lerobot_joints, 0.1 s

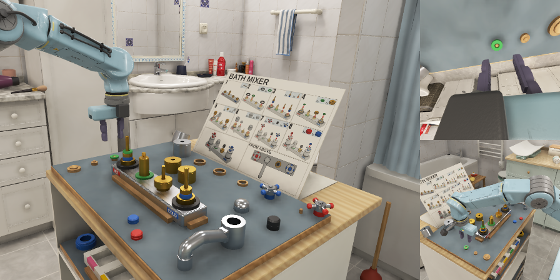R joints -44 48 -29 70 0 80 83, 604 306 896, 0 0 -100, -100 2 0, 37. Torso joints 421. Base. Camera 188 -541 1179, 64 70 -30, 75 -66 4
{"j1.pos": -44.0, "j2.pos": 47.8, "j3.pos": -28.5, "j4.pos": 70.3, "j5.pos": -0.1, "j6.pos": 79.5, "j7.pos": 83.5, "grip.pos": 51, "t1.pos": 421.4, "forward.pos": 0.0, "left.pos": 0.0, "turn_left.pos": 0.0}

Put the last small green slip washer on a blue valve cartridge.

{"j1.pos": -43.8, "j2.pos": 49.2, "j3.pos": -27.8, "j4.pos": 71.3, "j5.pos": 1.4, "j6.pos": 76.5, "j7.pos": 83.2, "grip.pos": 51, "t1.pos": 421.6, "forward.pos": 0.1, "left.pos": 0.0, "turn_left.pos": 0.0}
